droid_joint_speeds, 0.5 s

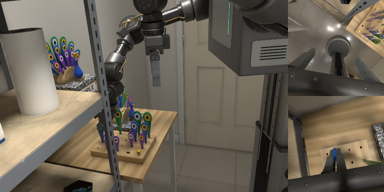R joints 78 10 -123 74 -52 -28 -3, 619 -167 114, 41 -15 -90, -35 -93 -1, 6. L joints 120 21 -100 138 -70 19 -153, 362 139 440, 0 0 -100, 0 -100 0, 110. Torso joints 905. Base. Camera 382 836 663, 2 -93 -38, -100 1 -8

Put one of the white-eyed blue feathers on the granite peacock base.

[0.17, 0.09, 0.09, 0.27, -0.21, 0.00, 0.14, 1.00, 0.00, 0.00, 0.00, 0.00, 0.00, 0.00, 0.01, 0.00, 0.000, 0.000, 0.000, 0.000]
